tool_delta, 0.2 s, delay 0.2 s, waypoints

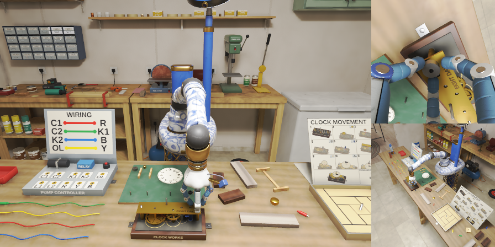R 36 552 632, 0 100 -1, -87 0 -50, 28, tips 0 -22 146, 19 10 146, -19 11 146. Base. Camera 651, 0 38 93, 100 0 0

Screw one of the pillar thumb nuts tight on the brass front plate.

R503500500501499395499t500500500i500500500m500500500 B500500500
